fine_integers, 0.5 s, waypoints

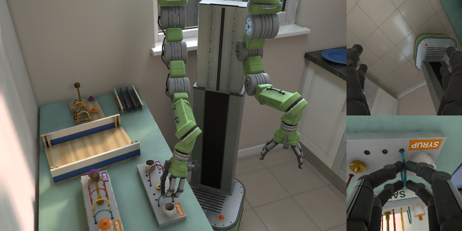R 657 4 74, 38 -17 -91, 70 70 15, 0, tips 18 -7 146, 18 9 147, -18 9 146, -18 -8 146. L 370 379 127, 0 0 -100, 0 -100 0, 126, tips 18 74 147, 18 -74 147, -18 -74 147, -18 74 147. Base. Camera 1428 335 974, -78 -31 -55, -36 93 -1
65729,412,7430,10713,24944,-173,9,1837,-743,14625,1842,866,14656,-1842,880,14644,-1842,-826,14625,37034,37879,12689,31411,-8,-24,12610,1844,7401,14657,1842,-7409,14653,-1842,-7409,14653,-1842,7409,14653,0,0,0

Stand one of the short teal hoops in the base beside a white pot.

65729,455,7456,10700,24930,-146,1006,1837,-1350,14638,1842,1401,14679,-1842,1423,14668,-1842,-1410,14636,37065,37921,12660,31417,-6,-20,12610,1843,7402,14656,1842,-7410,14653,-1842,-7410,14652,-1842,7410,14652,-3,31,-7
